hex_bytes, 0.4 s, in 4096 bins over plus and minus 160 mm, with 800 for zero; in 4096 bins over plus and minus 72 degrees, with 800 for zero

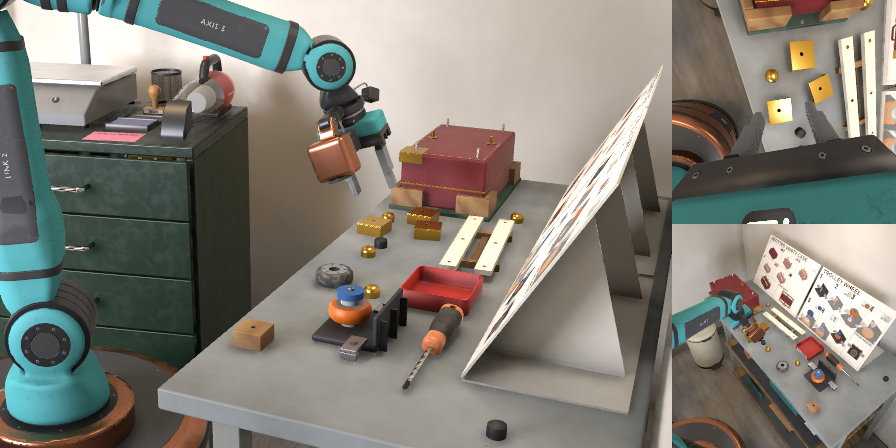R 70 446 1486, 36 93 4, 88 -32 -35, 57. Camera 1329, 0 33 94, 100 -1 0

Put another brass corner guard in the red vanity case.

7897E38257E88148797AB
